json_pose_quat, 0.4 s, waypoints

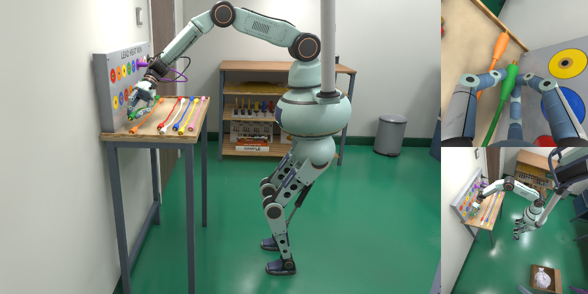R 681 240 880, 32 71 -63, 92 -7 38, 14, tips 0 -23 147, 5 7 144, -10 8 145. Base. Camera 273 1530 1245, 4 -93 -36, -100 -4 1
{"arm": {"position": [0.681, 0.240, 0.880], "rotation": [0.134, -0.609, -0.668, -0.407], "gripper": 0.014, "thumb": [0.000, -0.023, 0.147], "index": [0.005, 0.007, 0.144], "middle": [-0.010, 0.008, 0.145]}, "base": [0.000, 0.000, 0.000]}

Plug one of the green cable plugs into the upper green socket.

{"arm": {"position": [0.677, 0.270, 0.923], "rotation": [0.126, -0.651, -0.617, -0.423], "gripper": 0.012, "thumb": [0.000, 0.004, 0.132], "index": [-0.018, -0.011, 0.122], "middle": [0.014, -0.009, 0.125]}}
